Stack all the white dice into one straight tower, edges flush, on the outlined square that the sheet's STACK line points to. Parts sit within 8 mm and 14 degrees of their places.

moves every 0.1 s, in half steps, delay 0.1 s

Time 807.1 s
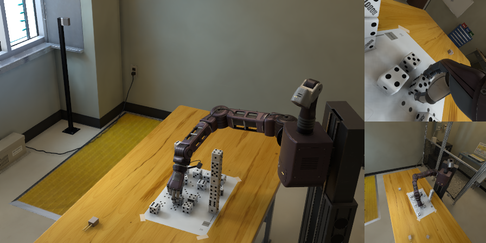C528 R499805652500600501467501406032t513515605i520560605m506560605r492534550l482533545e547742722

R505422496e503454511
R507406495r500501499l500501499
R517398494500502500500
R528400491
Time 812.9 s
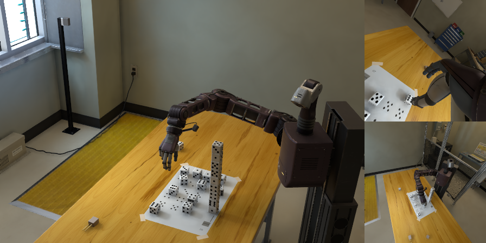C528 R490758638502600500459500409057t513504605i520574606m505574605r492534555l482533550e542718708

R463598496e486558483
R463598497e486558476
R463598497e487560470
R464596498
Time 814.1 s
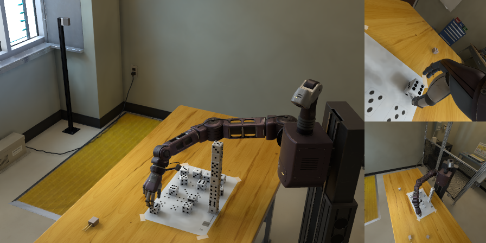C528 R475799637500600499459500409057t513504605i520574606m505574605r492534555l482533550e537744695

R503518499502500501500t499504500i500496500m500495500
R503536499
R501534498t500504500i500496500m500495500
R501524498t500504500i500496500m500495500
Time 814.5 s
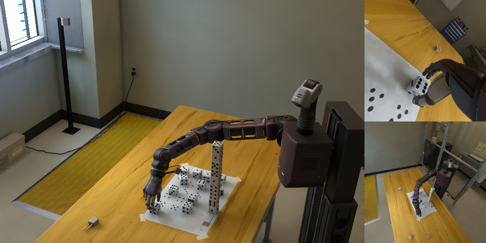C528 R475805637500600500459500409049t512508605i520570606m505569605r492534555l482533550e538748693

Rt500504500i500496500m500495500
R503502499t500504500i500495500m500495500
Rt500504500i500495500m500495500
Rt500504500i500495500m500495500
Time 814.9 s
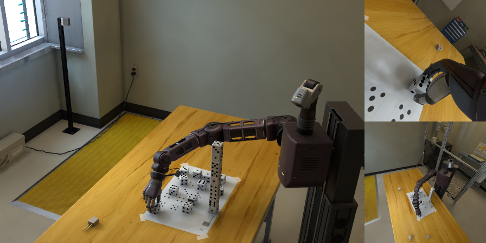C528 R475806637500600500459500409039t513512605i520565606m505563605r492534555l482533550e538749693

Rt500504500i500494500m500495500
Rt500504500i500494500m500499500
Rt500501500i500499500m500499500
Rt500507499i500497499m500497499
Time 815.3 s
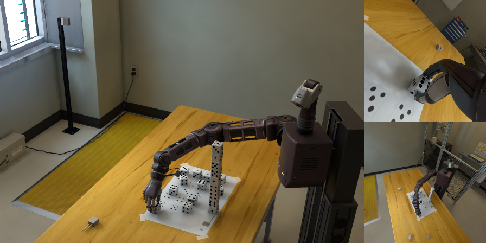C528 R475806637500600500459500409035t512513605i520561606m505561606r492534555l482533550e538749693

R501496498t501513498i499495499m500494498r500500498l500500498
R501474498t501517496i499492498m500492497l501500498e495478502
R504448497t501516497r500500497
R507422499t501516497i499491498m499491498l501500498
R513404498500498500500r500500498
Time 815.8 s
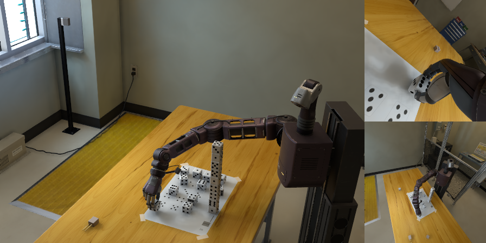C528 R475799637500600500459500409032t513515605i520560605m506560605r492534553l482533548e537742696

R522396498r500500498l500500498
R533398498e508432534
R538400501r500500498l500500498
R541402500
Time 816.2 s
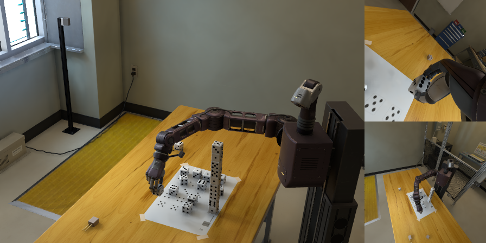C528 R480777637499600500459500409032t513515605i519560605m505560606r492533551l482533545e539728703

R541402500m500492497r500500498l500501498
R539400499501498498500
R539402499
R539402499r500501499l500501499e519444511
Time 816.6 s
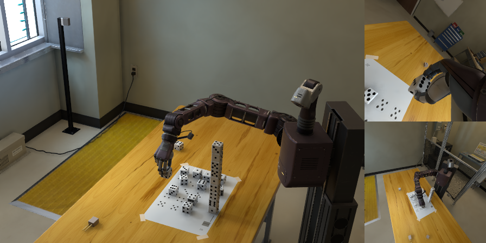C528 R489756638500600500460500408032t513515605i519560605m505560605r492533549l482534543e542717708

R539400499e521440507
R542402498
R545404498500498500500
R548408500r500501499
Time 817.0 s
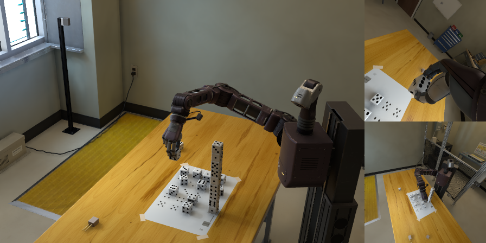C528 R497735638500600500460500408032t513515605i519560605m505560605r492534548l482535543e547705709

R560418499
R576430499e532458520
R590452503e535464531
R599472503501498498500e536474538
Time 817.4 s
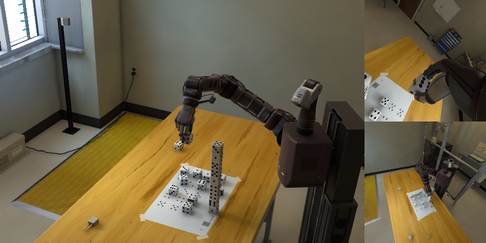C528 R511718638499600500461500408032t513515605i519560605m505560605r492535547l482535543e553697714

R604488503e535482540
R600498501e534486537
R579512498
R549524498
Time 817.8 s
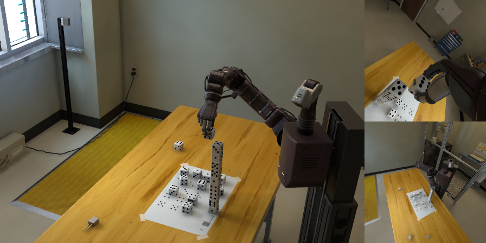C528 R532716639499600501461500408032t513515605i519560605m505560605r492535547l482535543e560693721

R523518497
R505506498
R501502498500498500500
hold
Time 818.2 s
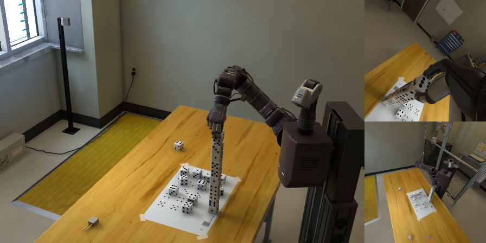C528 R537719639500600501461501408032t513515605i519560605m505560605r492535547l482535543e560694723

hold
R502506497
R502512497
R500512496
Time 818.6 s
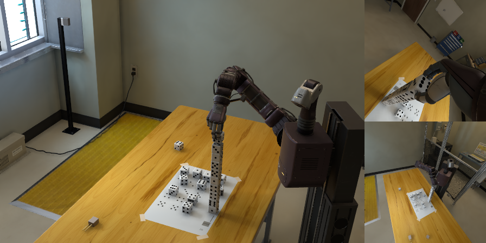C528 R537720639500600501462500408032t513515605i519560605m505560605r492535547l482535543e560695723

R500508496
R501504498
hold
hold
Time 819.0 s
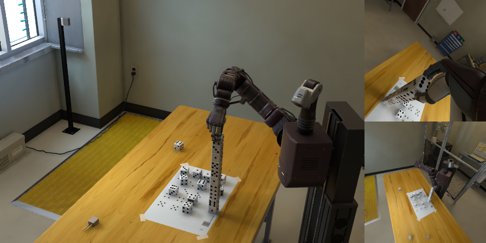C528 R537722639500600500462500408032t513515605i519560605m505560605r492535547l482535543e560695723

hold
R502500497t500513498i500494499m500494498r500501500
Rt500504500i500498500m500498500
Rt500499500i500501500m500501500r500499500
Rt500497500i500503500m500503500r500499500
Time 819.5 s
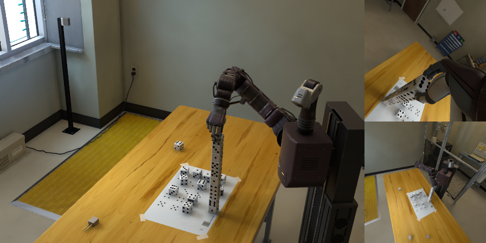C528 R537722639500600500462500408034t512514605i520560606m505560606r492536547l482535543e560695723

Rt500496500i500505500m500505500
Rt500489500i500513500m500514500r500500503l500499503
Rt500492500i500511500m500511500r500499503
Rt500496500r500499506l500498505
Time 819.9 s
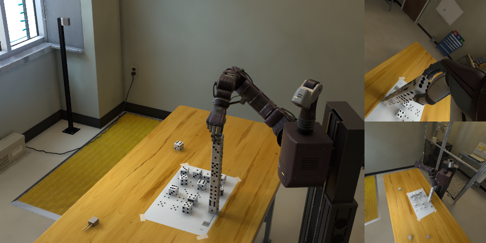C528 R537722639500600500462500408051t512506605i520570606m505570606r492535549l482534544e560695723

Rl500500503
Rl500500502
R501494498r499500503l501499503
R502474501
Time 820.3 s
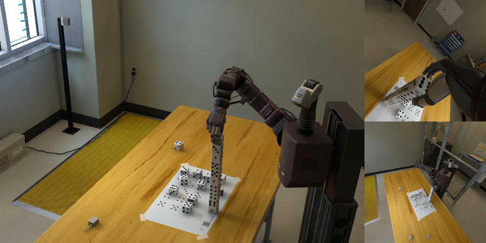C528 R537722639500600501462500408057t512505605i520574606m505574606r492534554l482534548e560695723

R501454507500502500500l500500501
R489454540500514500500e528486520
R479468575500526500500e550488546
R473486597499532502500l501500500e559496558
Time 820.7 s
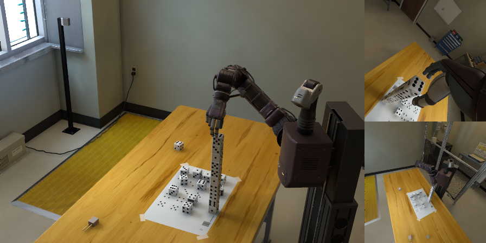C528 R535714645500600500455500410057t512505605i520574606m505574606r491534556l482533550e566693727

R472500603502534501500e556506559
R470516602502536501500e548522557
R470528598502538501500e549524552
R471542592500538500500e546532549
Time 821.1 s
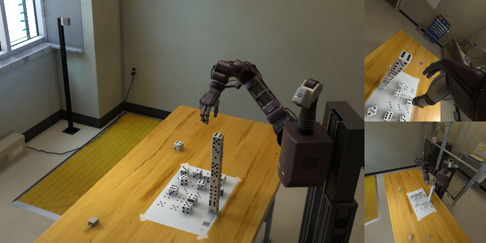C528 R528715668500600500434500425057t512505605i520574606m505574606r491534556l482533550e577696740

R474554587500536500500e536542546
R476564583502534501500
R476568580502534501500
R477570579503536499500
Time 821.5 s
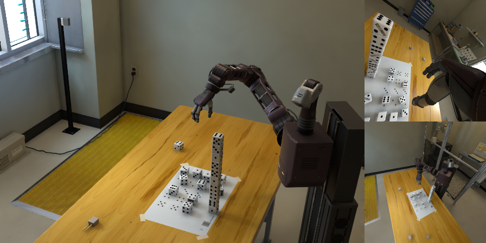C528 R523728688499600500416499446057t512505605i520574606m505574606r491534556l482533550e584707749

R477570579503536499500
R478570577502534501500
R478570577502534501500
R477568579502534501500
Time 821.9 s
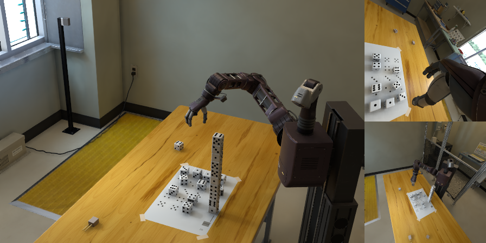C528 R518743705500600500405500470057t512505605i520574606m505574606r491534556l482533550e590719755

R475568578500534500500
R477570579500536500500
R477570579502536501500
R477570579502536501500
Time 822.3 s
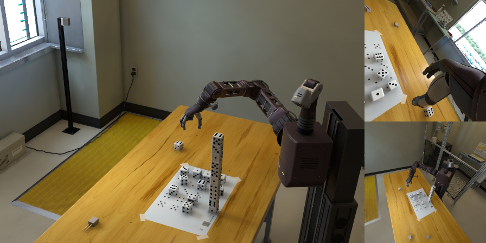C528 R512759723500600500400500496057t512505605i520574606m505574606r491534556l482533550e594727757

R477570579502534501500
R476570580502534501500
R474570579502536501500
R475570578502536501500
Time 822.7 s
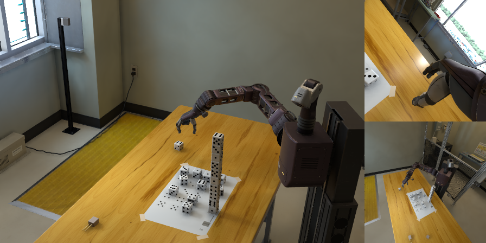C528 R507774741500600500402500522057t512505605i520574606m505574606r491534556l482533550e594730757

R475568578502534501500
R475568578501534503500
R476568576501534503500
R481560558502526501500e465514489
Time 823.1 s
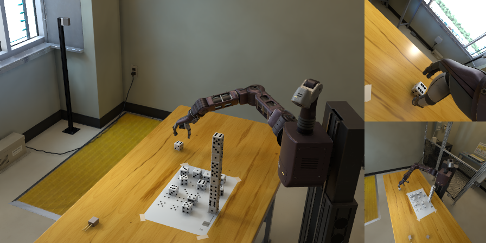C528 R502790758500600500411500546057t512505605i520574606m505574606r491534556l482533550e588731756

R487548536502516501500e473518492
R493526517e484514496
hold
R500498496500502500500
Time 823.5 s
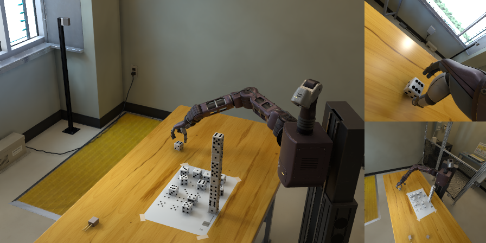C528 R500799766500600501416500555057t512505605i520574606m505574606r491534556l482533550e584733754

R502498497500502500500
hold
R501502498t500503500i500496500m500495500
R498520499
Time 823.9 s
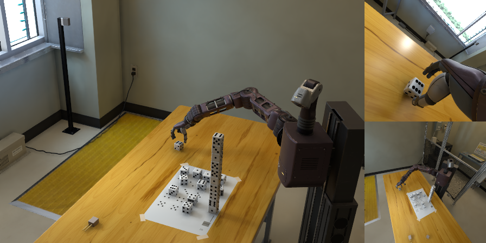C528 R500799766500600500417500556056t512505605i520574606m505574606r491534556l482533550e584733754

R497538498499500502500i500496500m500495500
R498536499t500503500i500496500m500495500
R499524497i500496500m500495500
R501510498t500503500i500496500m500494500
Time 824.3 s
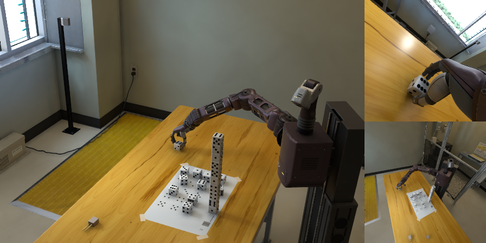C528 R499805766500600500417500556047t512508605i520568606m505567606r491534556l482533550e582735753

Rt500503500i500495500m500494500
Rt500503500i500495500m500494500
Rt500503500i500494500m500494500
Rt500504500i500494500m500494500
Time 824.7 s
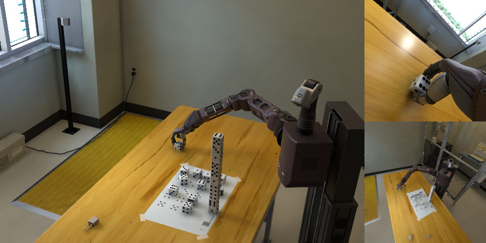C528 R499806766500600500417500556037t512511605i520563606m505560606r491534556l482533550e581735753

Rt500500499i500494500m500499500
Ri500494499m500500499
Rt500506499i500498499m500496498
R501494498t501514499i500497499m500493498r500500498l500500499
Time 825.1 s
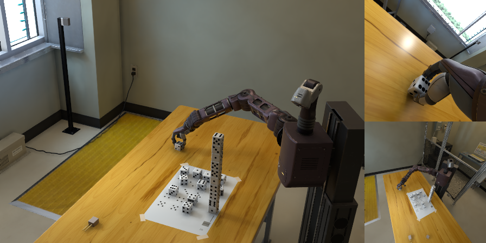C528 R499806766500600500417500556035t512510604i520557606m505558605r491534556l482533550e581735753

R501472498t502519498i499495499m500492498l500500498
R502446497i499493498m500492497r500500497
R504422489500496500500t501517497i499491498m500490497l501500498
R507406474500490500500r500500498l501500498
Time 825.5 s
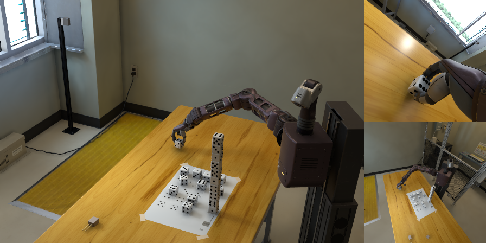C528 R499799765499600500417500555032t513513605i520558605m505558605r491533553l482533548e585733755

R514410451500480500500r500500498
R521420429501470498500
R524428420501466498500i499492498r500500498l500500498
R525430418500466500500
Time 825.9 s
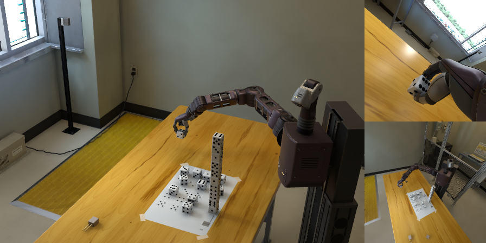C528 R503780754499600501409499541032t513512605i520558605m506557606r492533551l482533546e592732757

R524428417498464499500
R524430417498464499500r500501498l500501498
R524430417498466499500
R525428415501464498500
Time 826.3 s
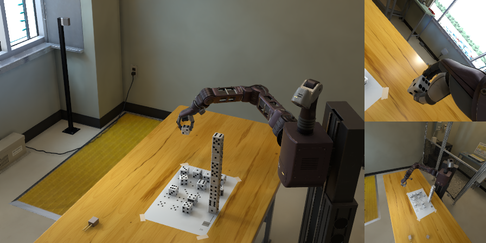C528 R508765737499600500401499516032t513512605i520558605m506557606r492534549l482534544e594730757

R524430417501464498500e490474494
R525430415498464499500m499490496r500501499l500501500
R524428417498466499500
R524430417498466499500
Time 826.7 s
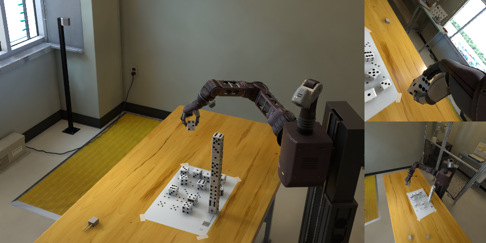C528 R513750719499600500401499490032t513512605i520558605m505557606r492535548l482535543e591724756

R523428414500464500500
R525428415500464500500
R525430415499464497500e476446477
R525430415498466499500e483430472
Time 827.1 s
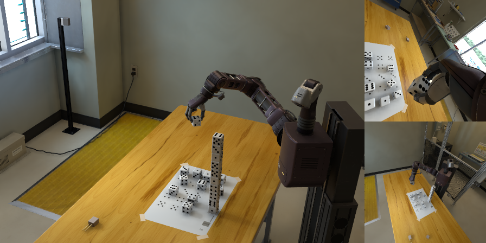C528 R518734702499600500406499465032t513512605i520558605m505557605r492535548l482535543e584715752

R525428415498466499500e488424468
R524428417500466500500e491426463
R524430417500466500500e486434460
R525436415500466500500e480448459
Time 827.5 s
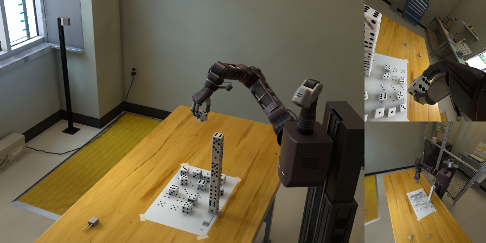C528 R523719684499600500419500442032t513512605i520558605m505557605r492535548l482535543e581699744

R528446410498464499500e474456456
R528456406498464499500e472462452
R529468399500464500500e468466450
R531482396500464500500e468470447
